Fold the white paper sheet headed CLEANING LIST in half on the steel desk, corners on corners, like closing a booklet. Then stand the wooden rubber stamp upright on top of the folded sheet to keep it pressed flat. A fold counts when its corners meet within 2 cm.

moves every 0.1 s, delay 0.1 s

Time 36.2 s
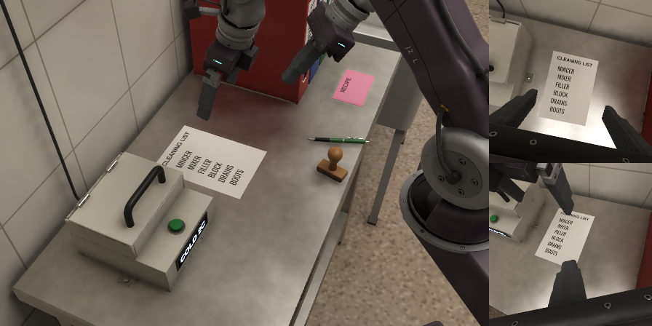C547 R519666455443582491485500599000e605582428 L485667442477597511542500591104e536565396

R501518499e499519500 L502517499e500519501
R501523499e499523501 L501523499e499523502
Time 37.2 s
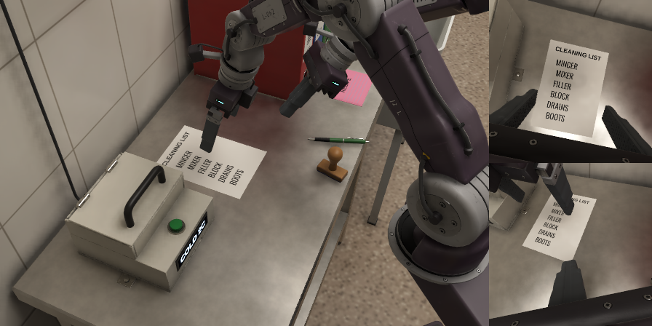C547 R519688455443582491485500599000e605603428 L485689442477597511542500591104e536585396

R502518500e500521500 L501518499e500521500
R502512499e501518499 L501513499e502518498
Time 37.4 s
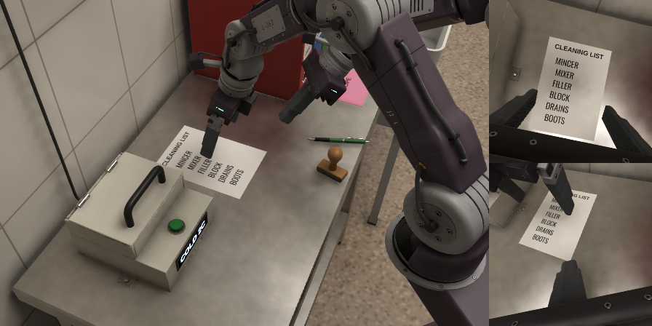C547 R519693455443582491485500599000e605608428 L485694442477597511542500591104e536590396

R502505499
hold
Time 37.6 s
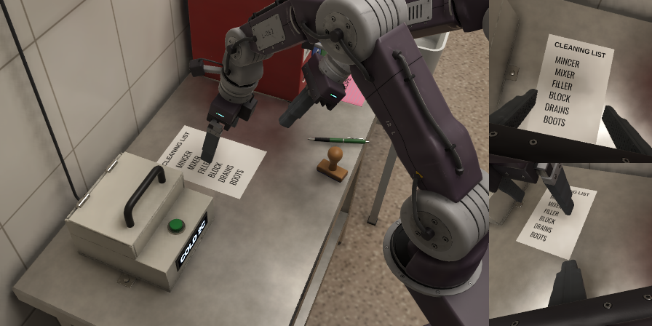C547 R519695455443582491485500599000e605611428 L485697442477597511542500591104e536594396

hold
hold
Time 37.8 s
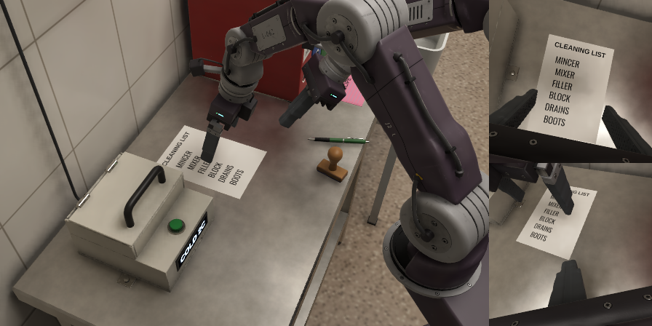C547 R519695455443582491485500599000e605612428 L485696442477597511542500591104e536594395

hold
hold
L501509499
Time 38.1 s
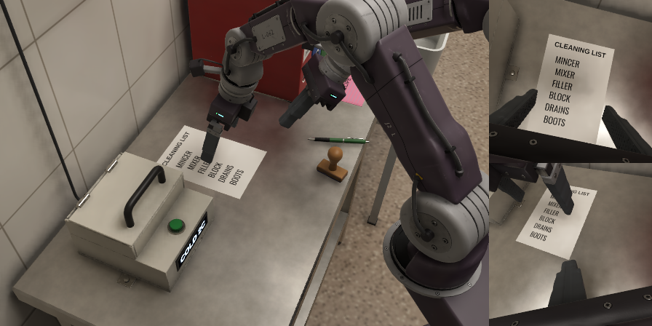C547 R519695455443582491485500599000e605612428 L485696442477597511542500591104e536594396

L501519499500499501500
L500528499
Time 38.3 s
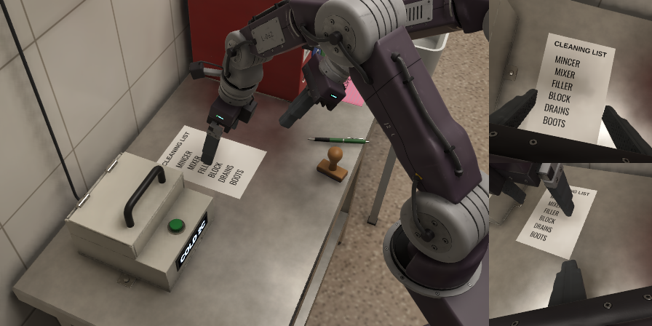C547 R519695455443582491485500599000e605612428 L484699442477597511541500591104e536595396

L500530500
L500525499
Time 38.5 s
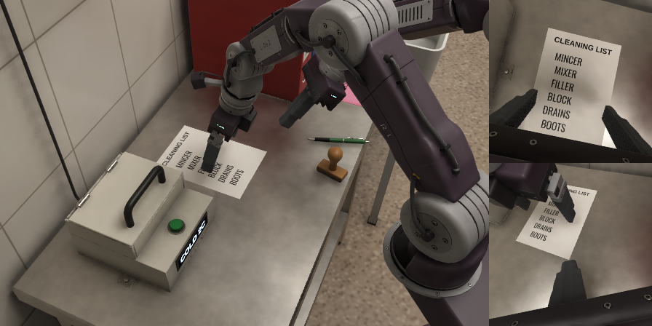C547 R519695455443582491485500599000e605612428 L484705442476597510541500591104e534598398

L501518499
L501513499
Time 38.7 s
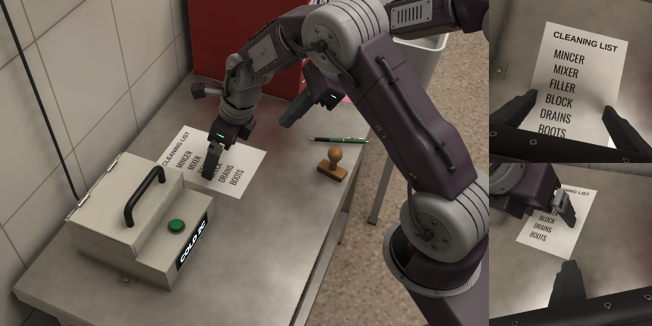C547 R519695455443582491485500599000e605612428 L484711442476597510541500591104e532601400

L501510499
L501505499
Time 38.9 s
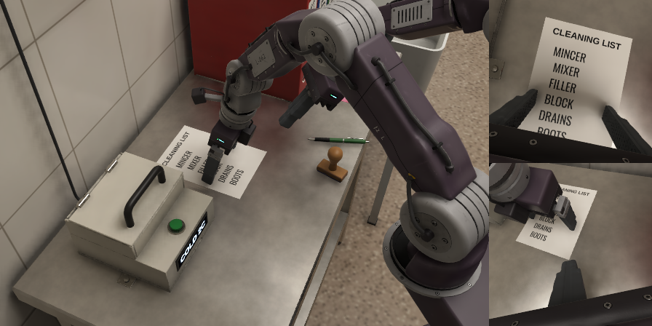C547 R519695455443582491485500599000e605612428 L484713442476597510541500591104e531602401

hold
hold
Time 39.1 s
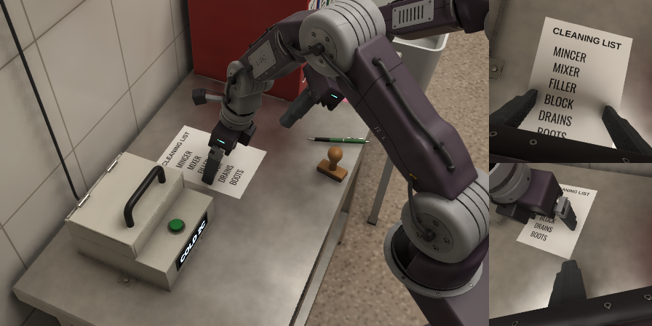C547 R519695455443582491485500599000e605612428 L484713442476596511541500591104e531603401

R500500500
hold
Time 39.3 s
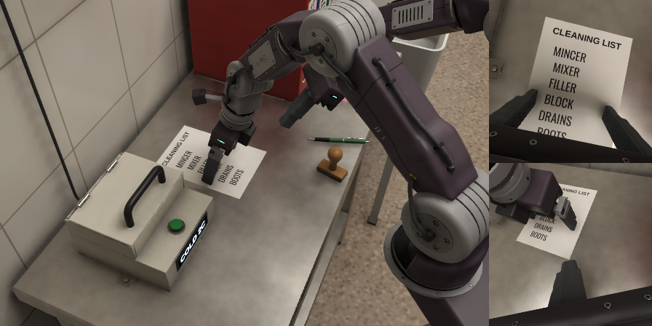C547 R519695455443582491485500599000e605612428 L484713442476596511541500591104e531603401

L502503500500497499490
L503502502499493497490
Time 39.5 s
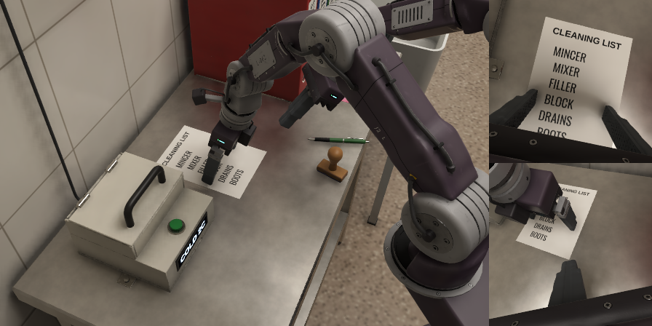C547 R519695455443582491485500599000e605612428 L484713442476596511540500591104e531603401

L504501505498489495490
L505501508498485494500
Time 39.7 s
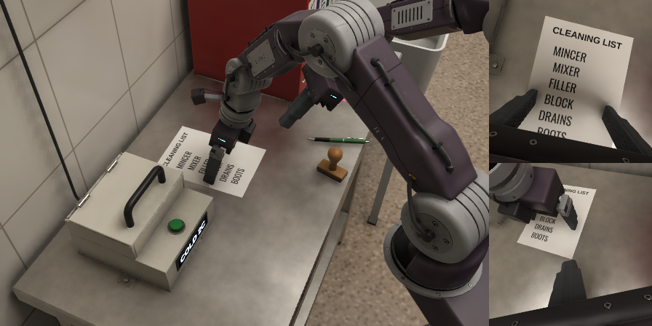C547 R519695455443582491485500599000e605612428 L484713443478597508535500594104e531603402

R500504499 L506501509499482494500
R498513499 L506501509499480493500
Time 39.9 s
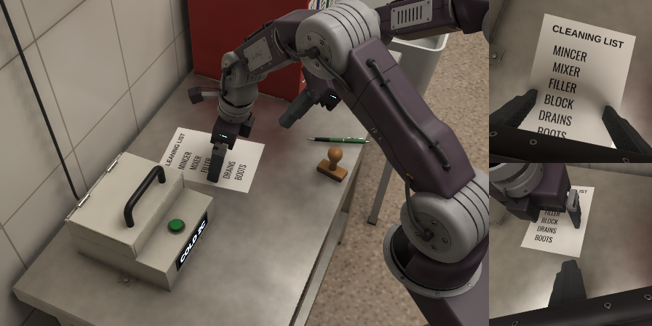C547 R519696455443582491485500599000e605612428 L485713445481598504523500597099e531606403

R495522499 L505502509500480493490
R492529499 L505501509500481493490
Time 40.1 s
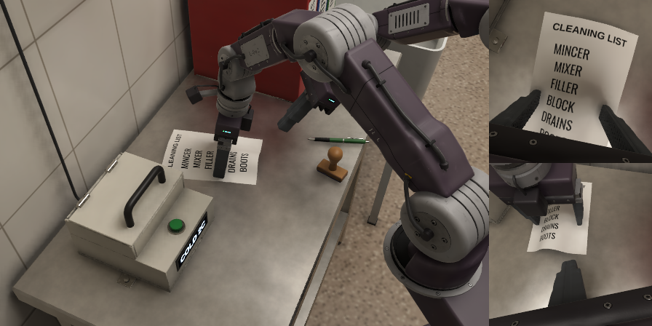C547 R518699455443582491485500599000e604614428 L486713447486599501509500600094e530609405

R492529498 L505501508500483494490
R494525498 L504501507501486495494
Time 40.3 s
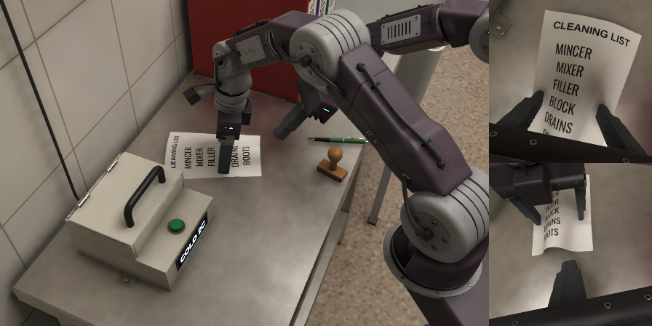C547 R516706454443582491485500599000e602619429 L487714449490600499496500600084e529612407

R497516499 L503501504501491496500
hold
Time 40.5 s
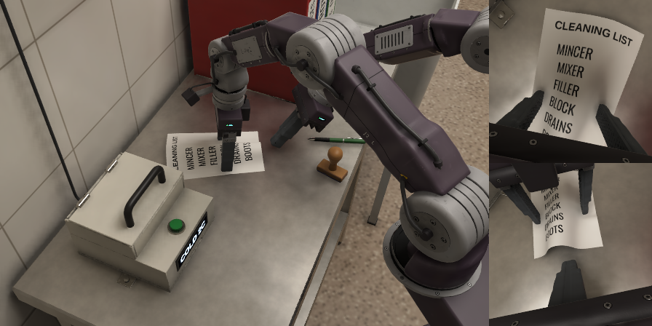C547 R515711454443582491485500599000e600623429 L487714450494600499487500599083e528614408

hold
hold
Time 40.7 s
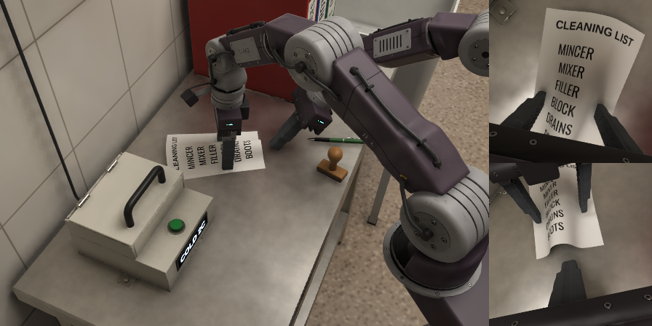C547 R514712454443582491485500599000e600625430 L487714450495600499485500599078e528615408

hold
hold
R496500499
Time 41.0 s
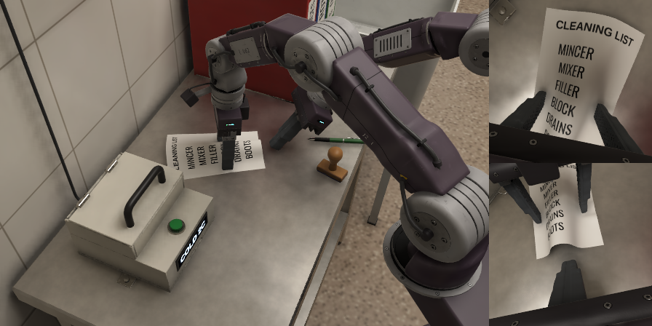C547 R514712454443582491485500599000e600625430 L487714450495600499485500599078e528615408

R490500498
R487500497
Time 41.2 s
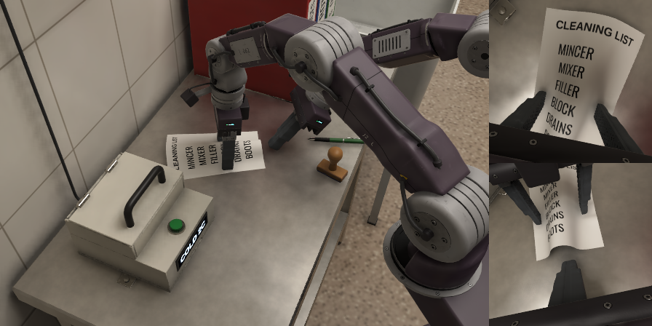C547 R513712454443582491485500599000e600626429 L487714450495600499485500599078e528615408

R487499498
R488500498
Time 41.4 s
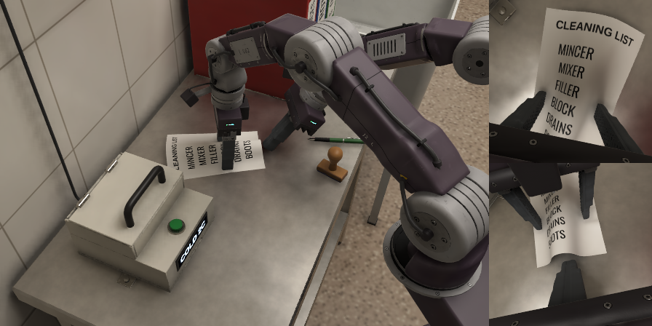C547 R510712453443582491485500599000e598629429 L487714450495600499485500599078e528615408

R490500498
R494499498
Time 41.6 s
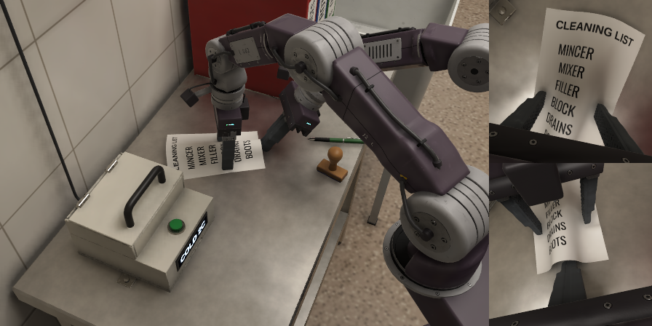C547 R507712453443582491485500599000e597632429 L487714450495600499485500599078e528615408

hold
L502501500500499500503
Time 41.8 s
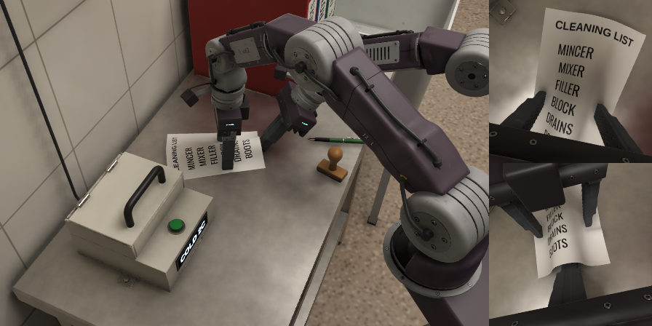C547 R506712453443582491485500599000e597634428 L487714450495600499485500599078e528615408

hold
hold
